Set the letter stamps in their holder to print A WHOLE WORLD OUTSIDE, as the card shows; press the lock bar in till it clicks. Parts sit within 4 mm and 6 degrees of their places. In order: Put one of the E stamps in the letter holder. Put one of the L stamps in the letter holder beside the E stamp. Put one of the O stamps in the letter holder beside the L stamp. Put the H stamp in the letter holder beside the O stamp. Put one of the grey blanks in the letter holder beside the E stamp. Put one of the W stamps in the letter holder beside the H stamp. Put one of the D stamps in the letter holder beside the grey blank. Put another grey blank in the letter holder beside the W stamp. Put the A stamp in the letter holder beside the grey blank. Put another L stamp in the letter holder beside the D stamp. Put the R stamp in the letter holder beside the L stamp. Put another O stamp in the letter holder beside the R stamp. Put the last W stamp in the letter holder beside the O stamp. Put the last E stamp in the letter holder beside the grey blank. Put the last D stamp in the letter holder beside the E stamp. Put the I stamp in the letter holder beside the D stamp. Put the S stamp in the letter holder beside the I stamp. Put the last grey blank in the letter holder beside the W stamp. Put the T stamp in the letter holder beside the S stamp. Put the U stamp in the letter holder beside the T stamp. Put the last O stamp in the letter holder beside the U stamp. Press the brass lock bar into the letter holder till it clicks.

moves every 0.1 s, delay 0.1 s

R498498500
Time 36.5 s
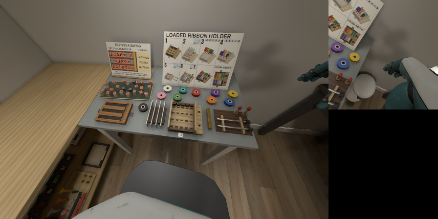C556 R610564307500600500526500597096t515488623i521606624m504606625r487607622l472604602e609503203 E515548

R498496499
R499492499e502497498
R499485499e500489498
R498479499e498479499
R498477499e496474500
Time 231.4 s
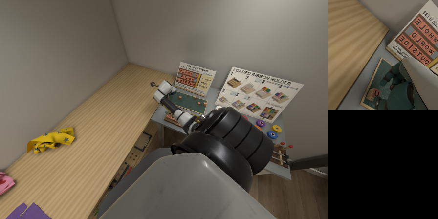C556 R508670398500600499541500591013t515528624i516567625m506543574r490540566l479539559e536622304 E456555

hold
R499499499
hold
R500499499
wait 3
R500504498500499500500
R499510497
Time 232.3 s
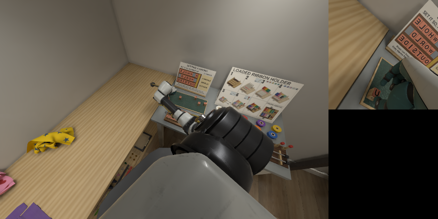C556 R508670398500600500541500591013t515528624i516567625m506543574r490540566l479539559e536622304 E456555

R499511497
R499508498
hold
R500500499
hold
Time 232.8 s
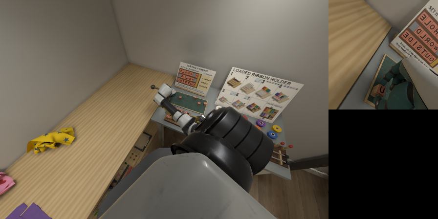C556 R508675398500600499540500592013t515528624i516567625m506543574r490540566l479539559e535623303 E456555

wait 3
R500498499
hold
R500498499
hold
R500498499
Rt500503500i500496500
hold
Ri500496500
Rt500503500i500496500
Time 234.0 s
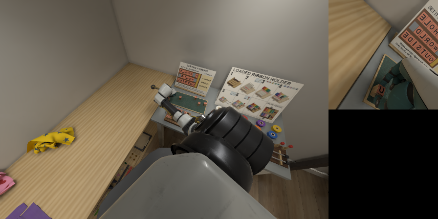C556 R508675398500600500540500592009t515530624i516564625m506543574r490540566l479539559e536623303 E456555

Rt500498500i500498500
Rt500504499i500495498
Rt501511497i502489496m500500497r500500497l500500498
Rt501517495i502485495
Rm500500497r500500497l501500497
Rm500500497r500500497
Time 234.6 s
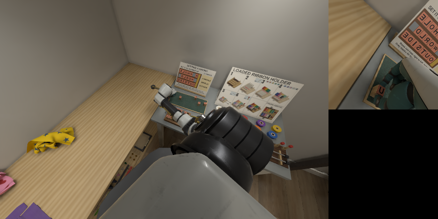C556 R508675398500600500540500592007t515531624i516561625m506544572r490540564l479539558e536623303 E456555

Rm500500497r500500497l501500498
R500497499m500500497r500500497l500500498
R500495499m500500497r500500497l500500498
R500486499
R500477497t502515495m500500497r500501497l500501498
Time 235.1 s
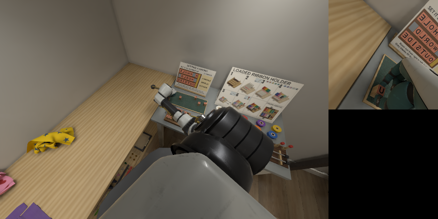C556 R509675398500600500540500592006t515531624i515561625m507544568r490540560l479540555e536623303 E456555

R502471490
R506472480m500500497l500501498
R513481462500501500500
R519490446m500501498r499501499l500501499
R521495438500501500500
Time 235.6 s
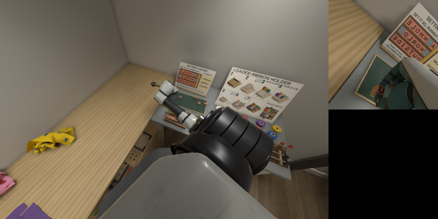C556 R511663389500600500540500591006t515532623i515561625m507544564r491541557l479541552e546623298 E456555

R521497437500501500500
R521500438499502500500
R521502439
R520507442
R517512449500501500500
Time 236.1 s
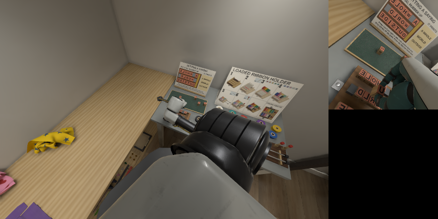C556 R521662360500600500542500591006t515532623i515561625m507545563r490542556l478542551e569620277 E456555

R509518469
R502521488
R499514499499500499500
R498505501
hold
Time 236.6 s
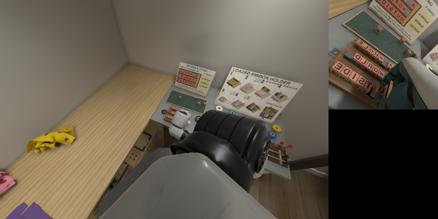C556 R528671343500600500543500590006t515532623i515561625m507545562r490542556l478542551e572620262 E456555

hold
hold
hold
hold
R498499501
hold
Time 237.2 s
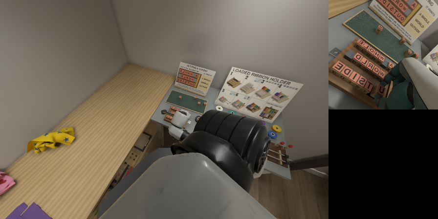C556 R527671343500600500543500590006t515532623i515561625m507545562r490542556l478542551e571620261 E456555

hold
hold
R498500500
R497502501501501500500
R497504501
R498505500
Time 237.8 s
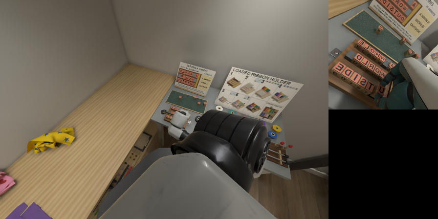C556 R527671343500600501544499590006t515532623i515561625m507545562r490542556l478542551e570620261 E456555

R498505500
R498505500
R497502501
R497500501
R497499501
